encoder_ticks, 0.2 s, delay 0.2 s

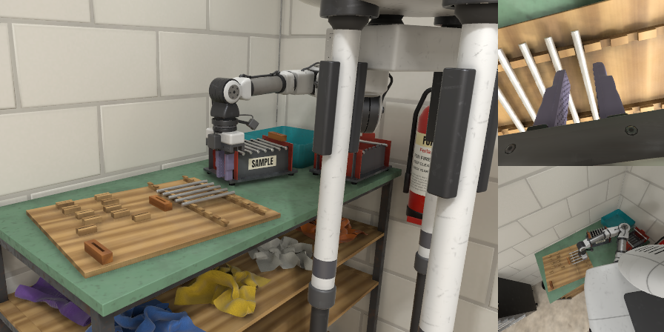R joints 30 96 -88 136 95 -87 4, 502 206 86, 0 0 -100, -98 -21 0, 26. Torso joints 687. Base. Camera -523 687 413, 85 -46 -26, -47 -88 2
2390,3139,1043,3597,3133,1056,2091,26,687,0,0,2048

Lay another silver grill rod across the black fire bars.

2363,3107,977,3587,3064,1080,2109,26,687,0,0,2048
